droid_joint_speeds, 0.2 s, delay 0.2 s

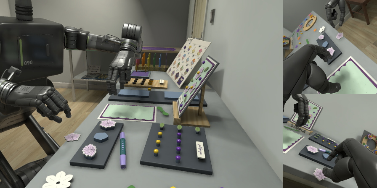R joints 50 74 -52 132 30 -28 60, 483 -174 68, 39 42 -82, 79 31 53, 10, tips 15 29 124, 16 64 125, 7 44 74, -10 41 66, -22 39 60. L joints 88 35 -66 99 92 -70 -14, 510 45 103, 1 -4 -100, -28 96 -4, 66, tips 15 -6 125, 24 -87 125, 6 -87 125, -10 -40 66, -21 -39 59. Torso joints 180. Base. Camera 956 -508 325, -50 80 -32, 84 54 3

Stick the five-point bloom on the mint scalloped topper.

[-0.85, -0.15, 0.54, -0.07, -1.19, 0.27, 0.67, 0.90, 0.000, 0.000, 0.000, 0.000, 0.000, 0.000, 0.000, 0.000, 0.000, 0.000, 0.000, 0.000, 0.000, 0.000, 0.000, 0.00, 0.00, 0.00, 0.00, 0.00, 0.00, 0.00, 0.31, 0.000, 0.000, 0.000, 0.000, 0.000, 0.000, 0.000, 0.000, 0.000, 0.000, 0.000, 0.000, 0.000, 0.000, 0.000, 0.001, 0.000, 0.000, 0.00]
